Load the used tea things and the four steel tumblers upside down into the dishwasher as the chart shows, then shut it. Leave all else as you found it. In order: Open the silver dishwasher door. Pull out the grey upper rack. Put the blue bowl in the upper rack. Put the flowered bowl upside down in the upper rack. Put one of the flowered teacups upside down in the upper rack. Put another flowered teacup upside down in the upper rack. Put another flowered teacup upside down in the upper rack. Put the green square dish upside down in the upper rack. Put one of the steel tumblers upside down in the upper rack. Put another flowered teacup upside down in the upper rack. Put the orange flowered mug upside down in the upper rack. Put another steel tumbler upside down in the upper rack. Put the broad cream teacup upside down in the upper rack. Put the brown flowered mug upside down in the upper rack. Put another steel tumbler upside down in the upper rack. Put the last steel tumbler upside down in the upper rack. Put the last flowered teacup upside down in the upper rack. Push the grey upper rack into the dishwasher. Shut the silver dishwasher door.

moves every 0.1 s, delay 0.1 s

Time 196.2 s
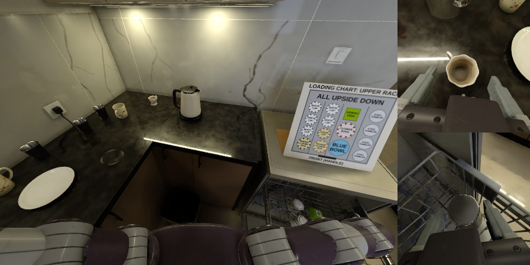C543 R712710302558569544560501420068e625629269 L325635254443577530545499589094e412549248 E500543

R485475489 L483520508
R486476490 L487516506500500501460
R491484494 L493509504500500501460
R496494498 L497503502500500500460
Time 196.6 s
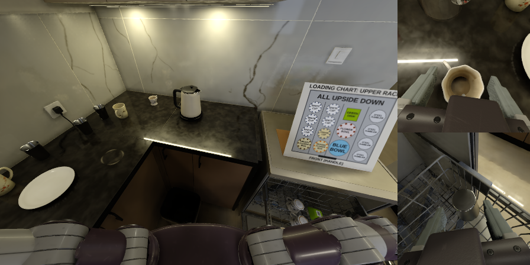C543 R707700298558569544560500420068e623615267 L318643257443577530545500589076e404555249 E500543

L500501500499500500490
L500501500499500500490
L500501500500500500490
hold
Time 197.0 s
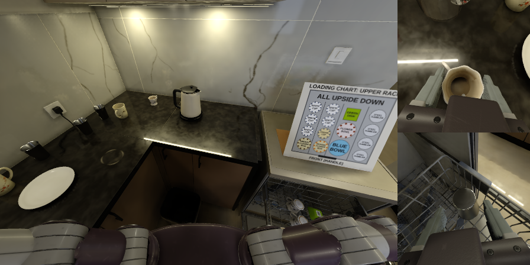C543 R706700298557569544560501420068e622613266 L318643257443577529546500589068e403556249 E500543

hold
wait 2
R499478500 L511489495
R496458500500499501500 L522478493500501500500
R485449500502496505500 L525472511502505501500
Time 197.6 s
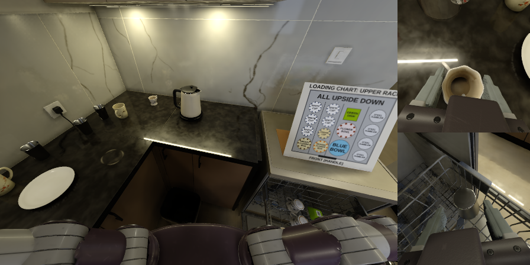C543 R706697298557569544560501420068e622610266 L320642256443577530546500589067e405554249 E500543

R470453500505493510500 L524476536505510502500
R457457500506490514500 L519484557507514503500
R447462500507488517503 L516491567508516502500
R442466501507488519500 L517494571509516502500
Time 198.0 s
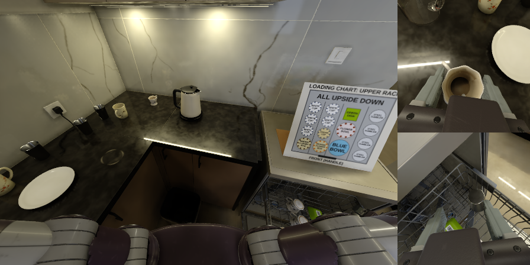C543 R695677298546572552566512426068e618588263 L330633268445573540556497583067e414548253 E500543

R441467502508489519500 L521494570510516502500
R441469505507489519500 L526493569510517502500
R440470507507490519503 L530493566510517501500
R439472510507490519500 L534493564510517500500
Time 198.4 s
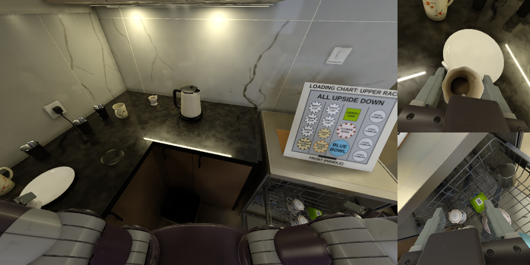C543 R674665298522574563570533437071e611573259 L337631293453566558571490570067e416547260 E500543

R439473512507491519500 L537494561510516499500
R439474515507491518500 L542493559510516499500
R439475518507492518504 L546493557510517499500
R440477521507493518500 L550493553510517498500
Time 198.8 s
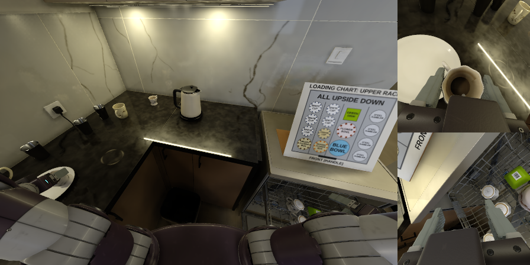C543 R646652302493569572565558451074e603563259 L354628322470556577586481547067e418547266 E500543

R441479523507493518500 L553493549510517497500
R441480524508493517500 L557492546510517497500
R442481525508493516503 L559492542510517496500
R442482526507493516500 L562492537510518495500
